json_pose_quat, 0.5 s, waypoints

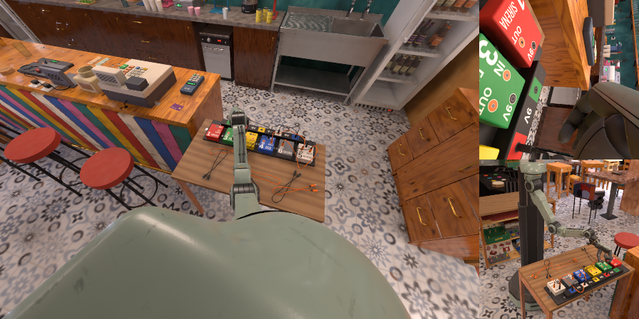R 688 474 132, 72 -13 -68, 16 99 -2, 8, tips 22 37 128, 24 76 130, 8 52 90, -13 48 80. Base. Head 38 57. Camera 85 43 817, 44 34 -83, 61 -79 0
{"arm": {"position": [0.688, 0.474, 0.132], "rotation": [0.396, 0.068, 0.915, -0.042], "gripper": 0.008, "thumb": [0.022, 0.037, 0.128], "index": [0.024, 0.076, 0.130], "middle": [0.008, 0.052, 0.090], "ring": [-0.013, 0.048, 0.080]}, "base": [0.000, 0.000, 0.000], "head": [0.655, 0.988]}

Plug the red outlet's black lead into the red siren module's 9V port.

{"arm": {"position": [0.649, 0.409, 0.103], "rotation": [0.110, 0.033, 0.993, -0.018], "thumb": [0.022, 0.038, 0.128], "middle": [0.007, 0.052, 0.090], "ring": [-0.013, 0.049, 0.079]}, "head": [0.653, 0.988]}
